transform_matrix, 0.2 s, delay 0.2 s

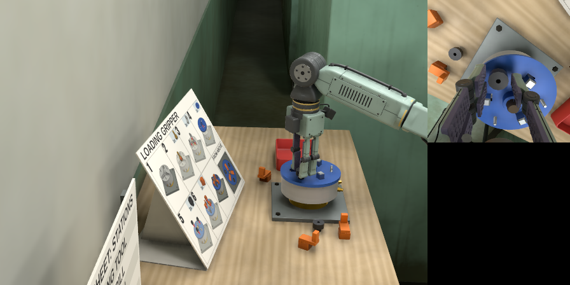R 606 330 991, 0 0 -100, 78 -62 0, 34. Base. Camera 291 1678 1656, 34 -85 -40, -93 -38 0
matrix: 0.623 0.782 0.001 0.606 0.782 -0.623 0.003 0.330 0.003 -0.001 -1.000 0.991; gripper: 0.034
base: 0.000 0.000 0.000

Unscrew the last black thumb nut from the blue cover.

matrix: 1.000 -0.011 0.003 0.605 -0.011 -1.000 0.002 0.330 0.003 -0.002 -1.000 0.991
